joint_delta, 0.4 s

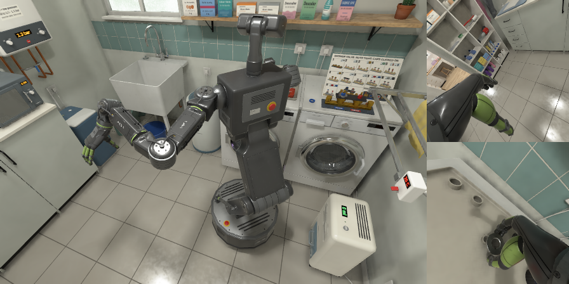R joints 52 24 10 40 -6 -59 22, 637 -532 877, 2 -1 -100, 73 -68 2, 51, tips 15 12 124, 24 78 125, 6 77 126, -10 41 66, -22 39 60. L joints 100 134 -82 111 52 -98 72, 77 698 1084, 0 -1 -100, 24 -97 1, 96, tips 15 12 123, 21 -106 124, 4 -106 125, -13 -107 122, -28 -104 102. Torso joints 471. Base. Camera -689 468 1700, 68 -25 -68, -39 -92 -5

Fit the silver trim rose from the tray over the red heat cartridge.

R498500500499500502500481t500507500i499495500m500494499r500500498l501500498 B500500500
